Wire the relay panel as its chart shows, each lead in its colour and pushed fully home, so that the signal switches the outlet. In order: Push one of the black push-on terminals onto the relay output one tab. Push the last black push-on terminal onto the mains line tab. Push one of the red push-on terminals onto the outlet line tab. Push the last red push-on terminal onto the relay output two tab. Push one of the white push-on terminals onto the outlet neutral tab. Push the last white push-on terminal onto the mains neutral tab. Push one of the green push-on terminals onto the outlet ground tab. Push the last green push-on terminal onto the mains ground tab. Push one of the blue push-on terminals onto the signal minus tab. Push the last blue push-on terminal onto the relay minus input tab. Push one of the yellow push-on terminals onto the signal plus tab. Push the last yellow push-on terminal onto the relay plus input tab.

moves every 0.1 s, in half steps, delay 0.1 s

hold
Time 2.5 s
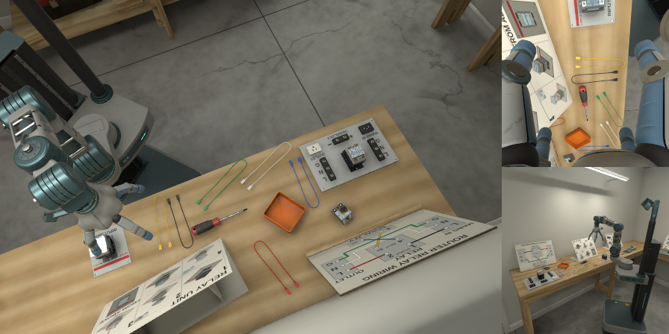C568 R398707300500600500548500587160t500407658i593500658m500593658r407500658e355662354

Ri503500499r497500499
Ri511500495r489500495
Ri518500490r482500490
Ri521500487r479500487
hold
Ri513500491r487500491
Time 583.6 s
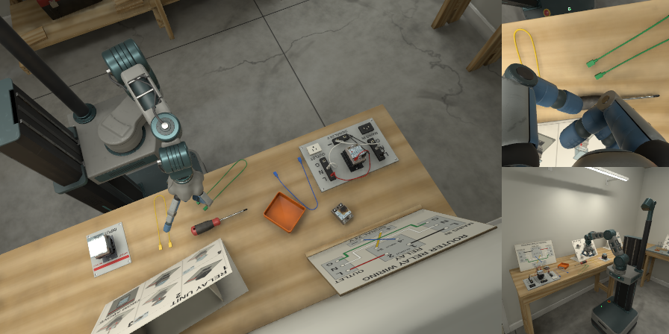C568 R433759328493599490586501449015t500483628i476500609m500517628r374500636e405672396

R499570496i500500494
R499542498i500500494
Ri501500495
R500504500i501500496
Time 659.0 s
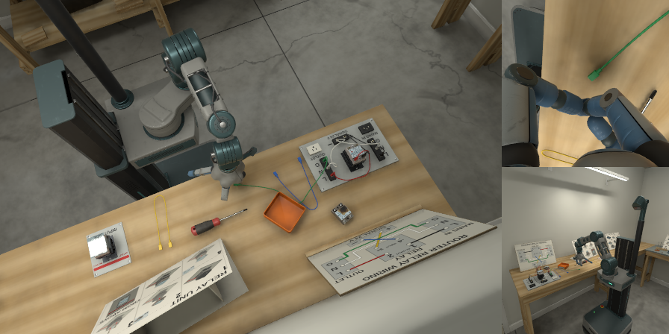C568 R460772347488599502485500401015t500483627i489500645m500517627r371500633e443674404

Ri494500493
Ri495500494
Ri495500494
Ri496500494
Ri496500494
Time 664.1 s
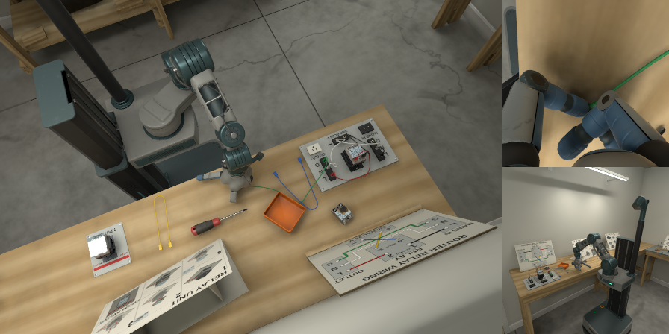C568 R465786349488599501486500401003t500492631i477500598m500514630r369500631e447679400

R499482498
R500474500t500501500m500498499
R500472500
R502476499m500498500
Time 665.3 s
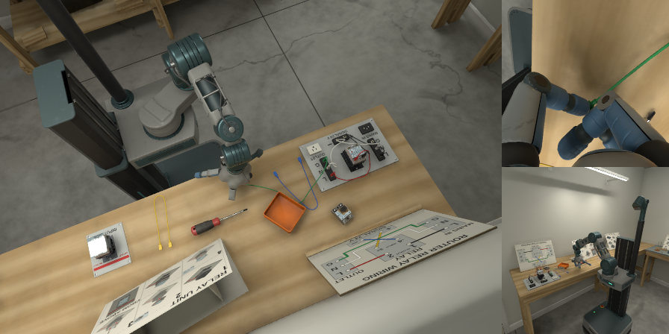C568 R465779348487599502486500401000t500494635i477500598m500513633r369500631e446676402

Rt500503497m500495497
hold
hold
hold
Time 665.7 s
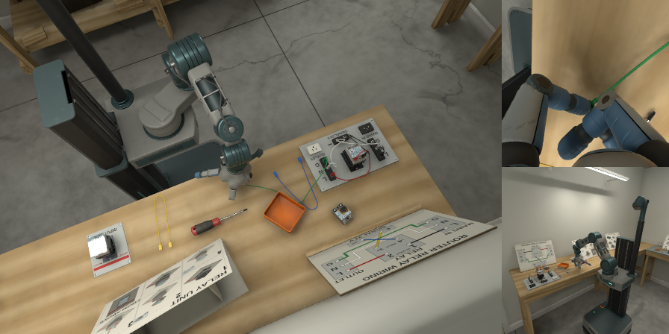C568 R465779348487599502486500401000t500495636i477500598m500514635r369500631e446676402

hold
hold
R504492505498504494500
R510482510494506487500
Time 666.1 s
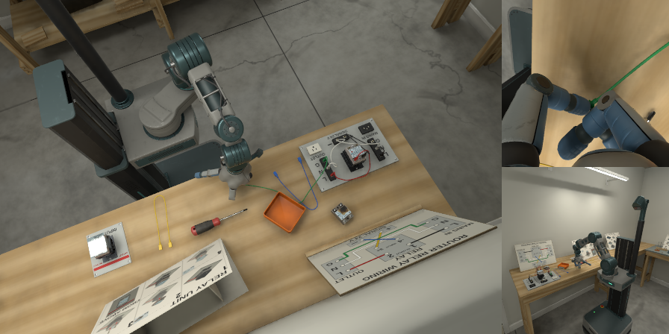C568 R465779348488599501486500401000t500495636i477500598m500514635r369500631e446676402

R517466518493512478500
R524456524491516469500
R529450530490520465500
R534448537491522463500e457462562
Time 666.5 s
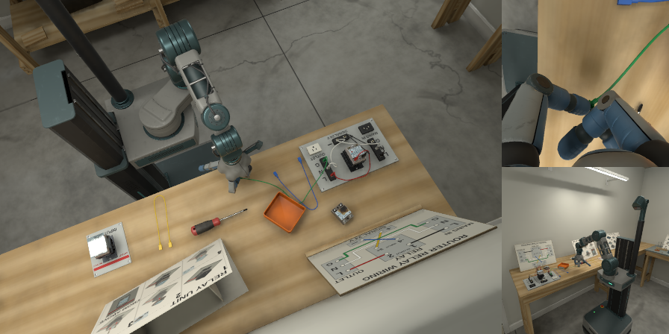C568 R470772352505600495476497403000t500495636i477500598m500514635r369500631e439671409

R542454546493528465500e470464565
R549464555494536469500
R552474566497540474500
R553480573501542479500
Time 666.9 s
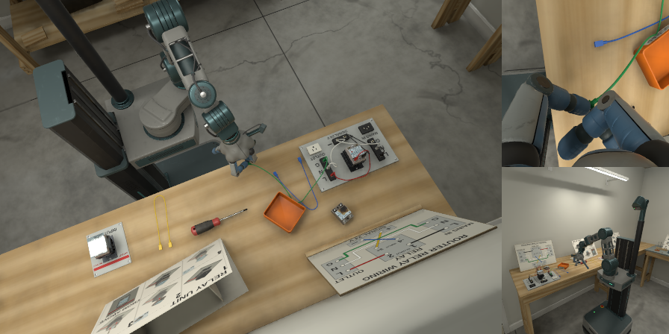C568 R479763362526596486454499411000t500495636i477500598m500514635r369500631e432664423

R553492576503544482500
R547506578503546485500
R539520579501546489500
R531530575501544492500
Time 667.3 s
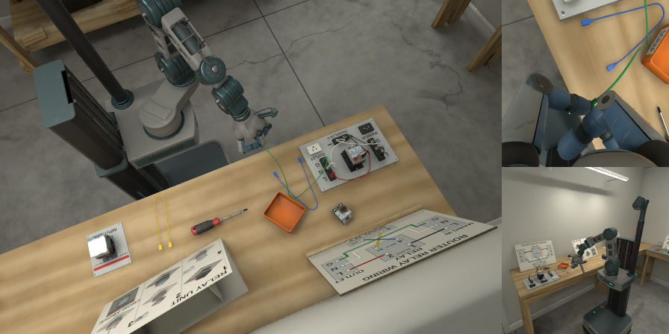C568 R490762378532592478428508431000t500495636i477500598m500514635r369500631e427662434

R522542567498540494500
R515550557493536495500
R508558545490532497500
R502564532487526500500
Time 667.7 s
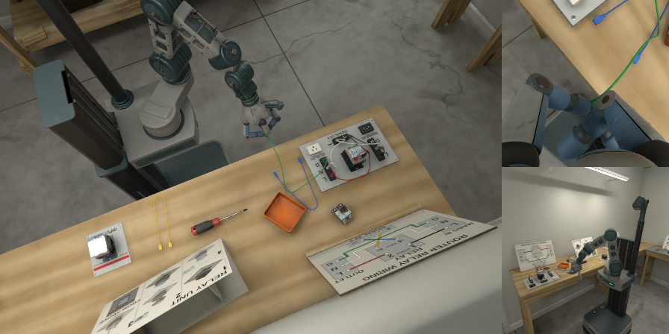C568 R494771391528590467412510453000t500495636i477500598m500514635r369500631e429663438

R501564520486520501500e556532512
R500560513483516501500e556542516
R499554506482512499500
R502550499483508501500
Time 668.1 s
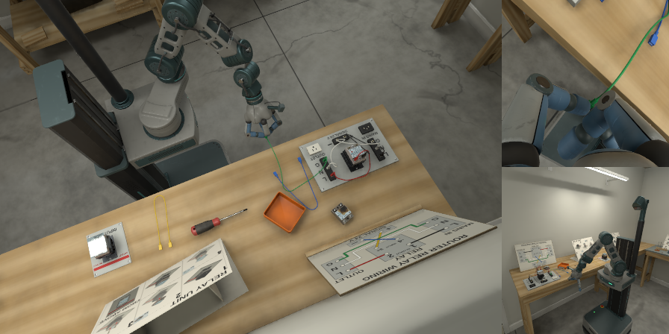C568 R494786395521585452406505467000t500495636i477500598m500514635r369500631e443672441

R503546495483506501500
R503542495484504500500
R503532498488502502500
R503522498493502501500
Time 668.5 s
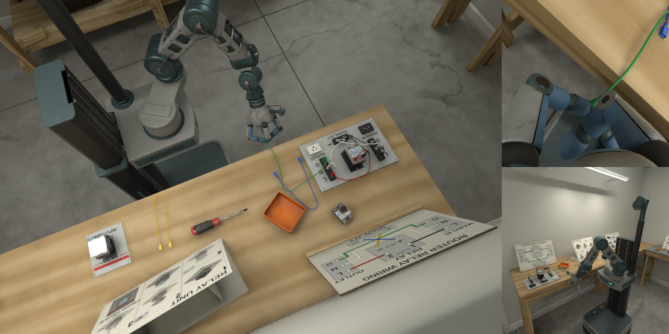C568 R495793394519580443405501469000t500495636i477500598m500514635r369500631e451678443

hold
hold
hold
Rt500496502m500503499
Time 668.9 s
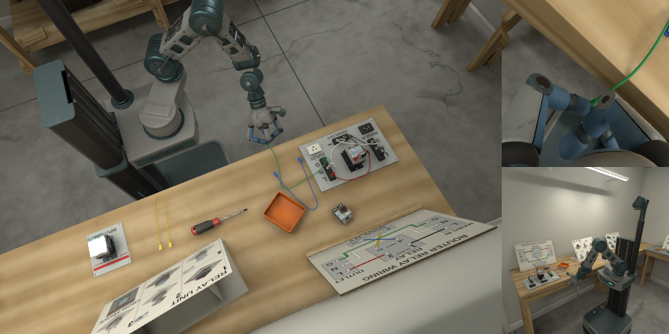C568 R495795393519579441405500470000t500495636i477500598m500514635r369500631e455682444

Rt500490508m500506504
Rt500490508
Rt500495505m500498501
Rt500499504m500497501
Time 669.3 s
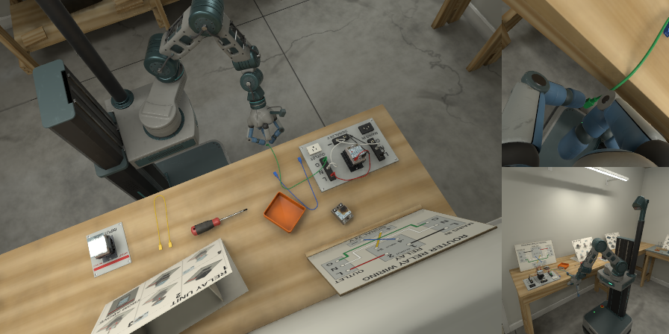C568 R495795393519579441405500470013t500486643i477500598m500518638r369500631e455682444

Rm500497501
Rt500499504m500497501
Rt500498504m500497501
Rt500497504
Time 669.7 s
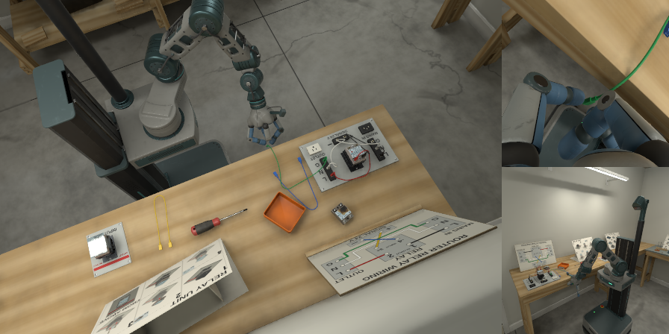C568 R495795393519579441405500470010t500485648i477500598m500513638r369500631e454681444

Rt500496504m500497501
Rt500496504m500497501
Rt500496504m500497501
Rt500496504
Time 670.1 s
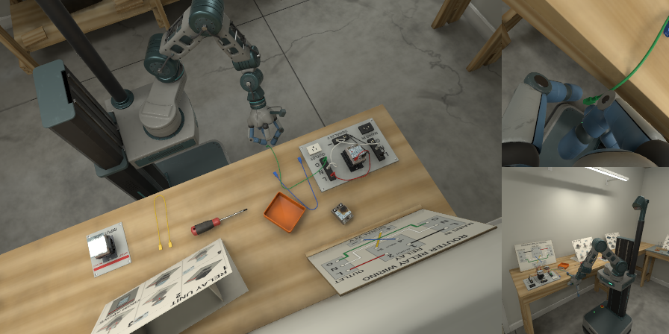C568 R495795393519579441405500470011t500481652i477500598m500511639r369500631e455681444

Rt500495504m500500502
R498494504t500495503m500501502
R496484511498500501500m500501502
R494464518498496501500t500498501m500501502
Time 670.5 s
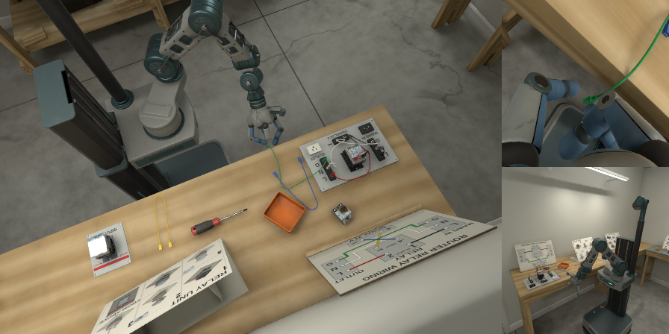C568 R495794394519579441405500470016t500475657i477500598m500510641r369500631e454681444

R493444521498492501500m500502503
R491420515496484501500
R493404508494476502500m500502502
R497392502491470502500m500502502
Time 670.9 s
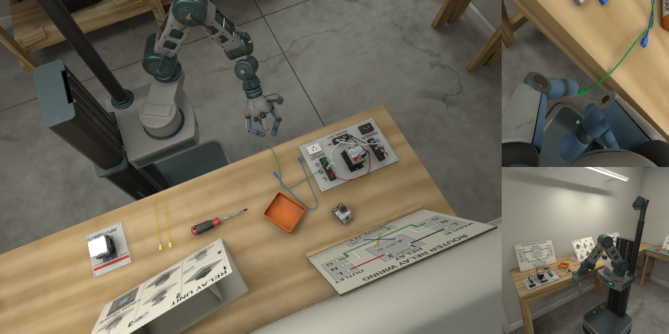C568 R493781397523578441408499462020t500474657i477500598m500512644r369500631e444674447

R499386498490466503500m500502502
R498386497487466503500
R498388497485466504500m500502502
R499408496482462509500
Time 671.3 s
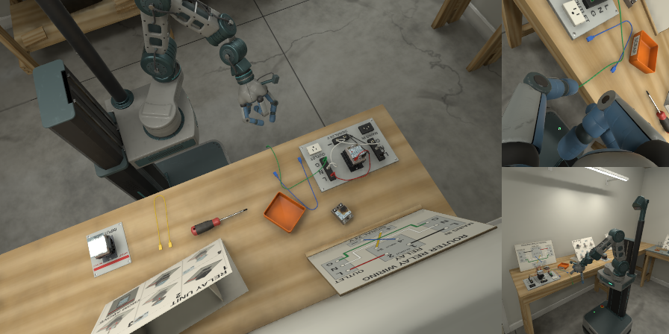C568 R493757397536574443420493440021t500474657i477500598m500514646r369500631e422664448

R499430496478456517500m500501502
R499460496476450527500m500501502
R499482496472446535500m500501502
R501494494467444539500m500502502
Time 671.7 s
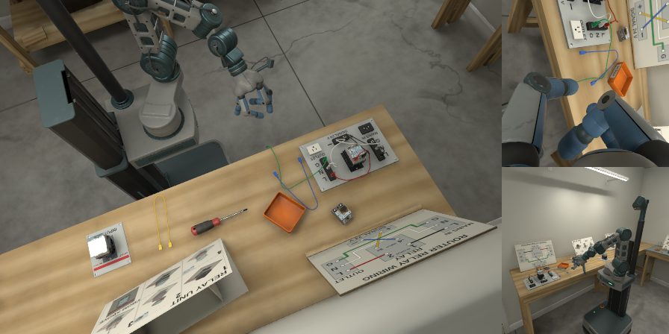C568 R493744397545571445447472420023t500474657i477500598m500515648r369500631e407661448

R501498494466442540500m500502502
R499500496466442540500m500502502
R499500496466442540500m500502502
R499500496464442539500m500502502
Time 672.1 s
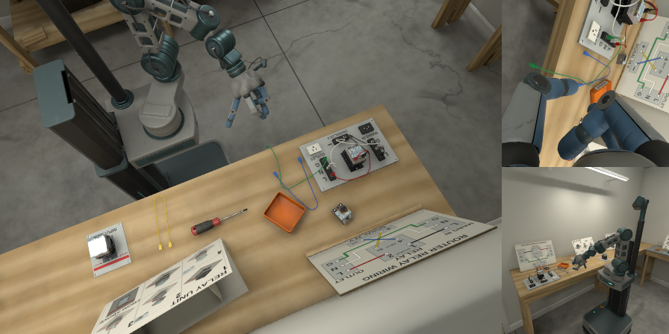C568 R493744396547571447494442419025t500474657i477500598m500518650r369500631e405661448

R496500495464442539500m500502502
R496500495464442539500m500502502
R499500496464442539500m500502502
R499500496464442539500m500502502
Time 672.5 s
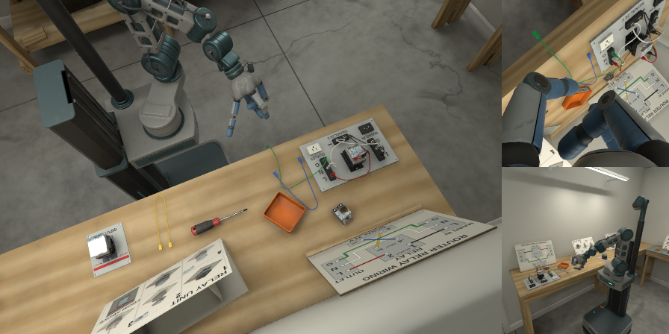C568 R492744395549570449543429444027t500474657i477500598m500520653r369500631e403661449

R498502494463442537500m500502502
R499502496463442537500m500503502
R499506496465444536500m500503502
R499522496467448536500e510500490
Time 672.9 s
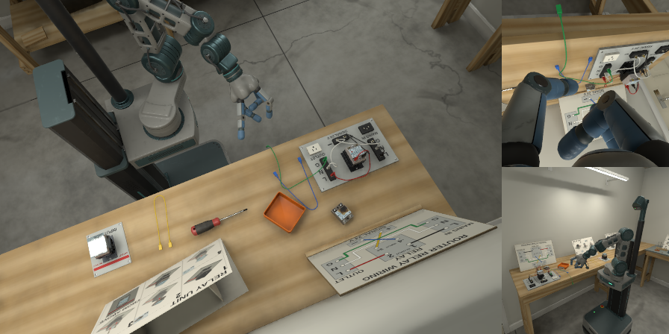C568 R492744394551571451577437489030t500474657i477500598m500523655r369500631e402661449

R500546497472454535500m500502502e528502480
R499576498476464534500m500502502
R502598499482472535500
R502612499486474534500
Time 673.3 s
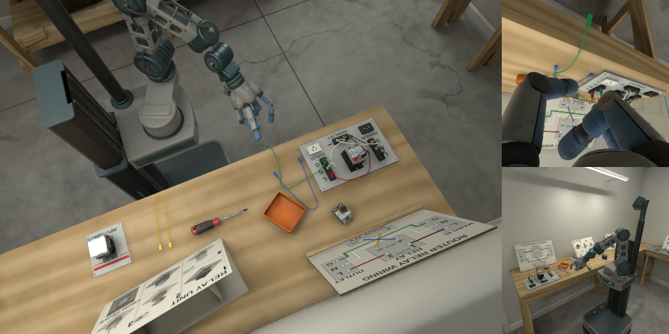C568 R492756393548574453588460526033t500474657i477500598m500525657r369500631e408662446

R499614498489474534500
R499612498489476532500
R502602499491478530500
R499578498493482523500
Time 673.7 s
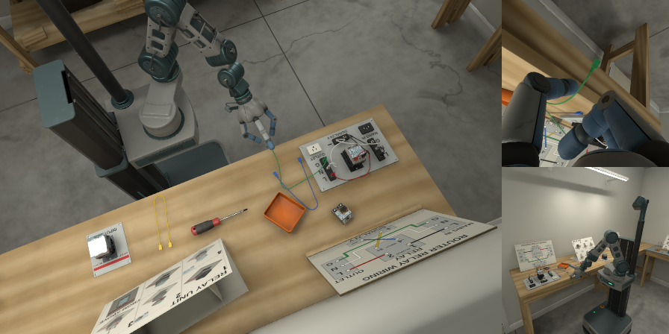C568 R492780393537580454588485544033t500474657i477500598m500526658r369500631e429667441

R500550500497488515500
R500526500
hold
R500500500500500500500
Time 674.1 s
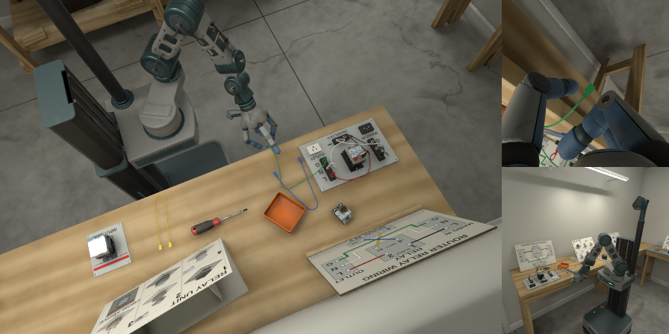C568 R492790393532583454586495551033t500474657i477500598m500526658r369500631e441673438

hold
hold
hold
R500502497502496499500r502500502
R502504496504492499500
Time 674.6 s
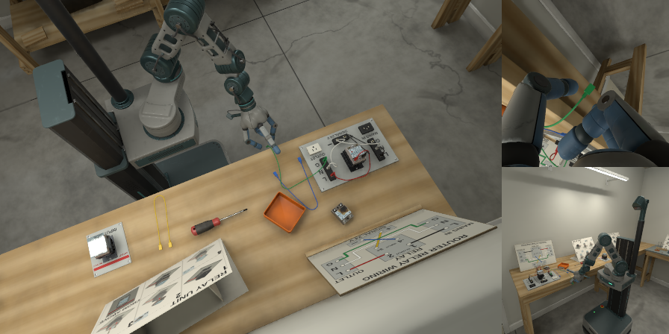C568 R492790393533583454586494551033t500474657i477500598m500526658r369500631e441673438

R502506493509486498500r502500502
R503508490512480496500r503500503
R504508489512476493500
R504508489512476493500e481502457
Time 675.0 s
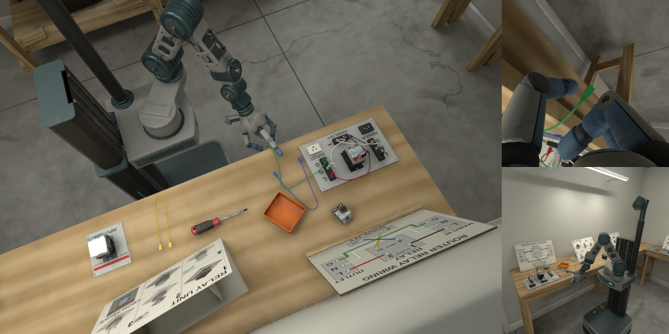C568 R493791392539585464579489560033t500474657i477500598m500526658r372500634e440672433

R504506492511482494500
R502504496506488495500
hold
R500500500502498499500
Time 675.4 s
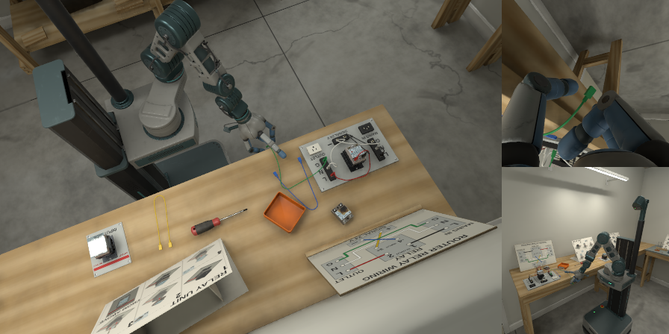C568 R494792391546585473571483568033t500474657i477500598m500526658r373500635e437672426

hold
hold
hold
R502500499
hold
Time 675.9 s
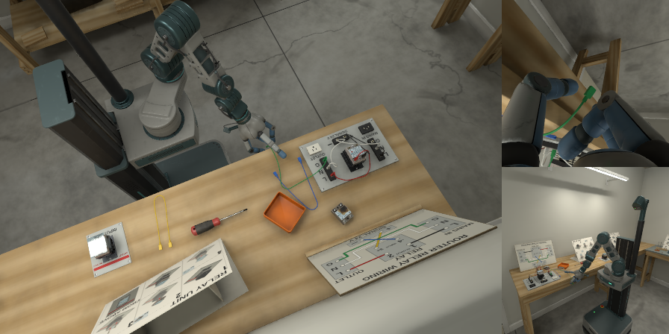C568 R494792391546585474571482568033t500474657i477500598m500526658r373500635e437672426

R503502500
hold
hold
hold
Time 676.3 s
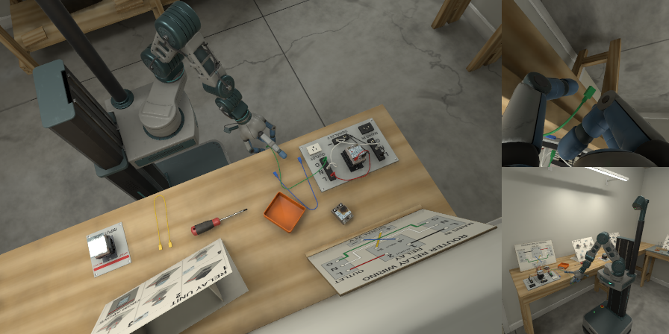C568 R494792391546585474571482568033t500474657i477500598m500526658r373500635e437673426

Rt500509502m500493500
Rm500491499
Rt500509502m500491499
Rt500511498m500489497
Rm500489496
